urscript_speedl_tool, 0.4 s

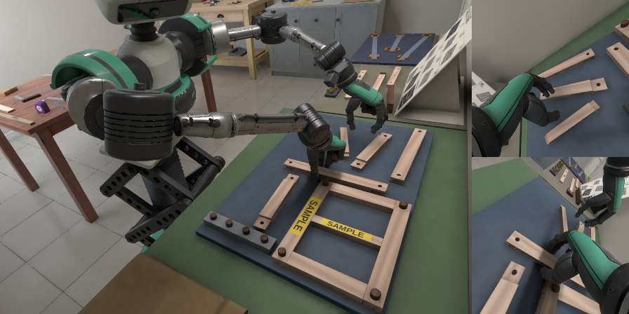R 157 485 607, 0 100 -1, 57 1 82, 41, tips 15 19 124, 24 75 126, 6 75 125, -10 40 66, -22 39 60. L 305 439 723, 0 100 1, -92 -1 38, 40, tips 15 -20 124, 23 -74 126, 6 -74 126, -10 -40 63, -22 -40 56. Base. Camera 519, -8 56 82, 99 13 0

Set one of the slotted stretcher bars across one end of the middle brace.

speedl(in_tool([0.000, 0.000, 0.000, 0.00, 0.00, 0.00]), a=5) # right
rq_move(147) # right
set_thumb([0.000, 0.000, 0.000]) # right
set_index([0.000, 0.000, 0.000]) # right
set_middle([0.000, 0.000, 0.000]) # right
set_ring([0.000, 0.000, 0.000]) # right
set_little([0.000, 0.000, 0.000]) # right
speedl(in_tool([-0.003, -0.212, 0.001, 0.01, 0.00, 0.44]), a=5) # left
rq_move(147) # left
set_thumb([0.000, 0.000, 0.000]) # left
set_index([0.000, 0.000, 0.000]) # left
set_middle([0.000, 0.000, 0.000]) # left
set_ring([0.000, 0.000, 0.004]) # left
set_little([0.000, -0.001, 0.003]) # left
set_base([0.000, 0.000, 0.000])
